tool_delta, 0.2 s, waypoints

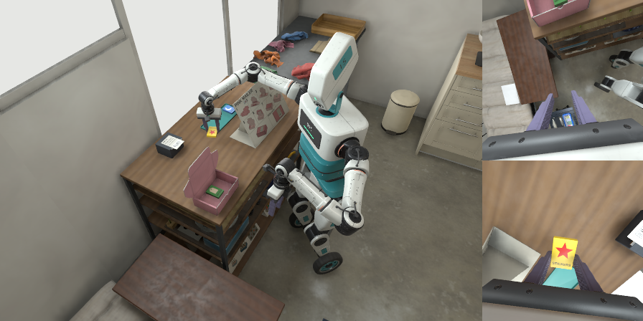R -218 1256 1435, 2 98 18, -99 0 12, 55. L 96 1191 824, -13 99 -4, 59 11 80, 45. Base. Camera 2232, -3 73 68, 100 4 0

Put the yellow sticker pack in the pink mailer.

R539456489495501476497 L500500500500500500500 B500500500
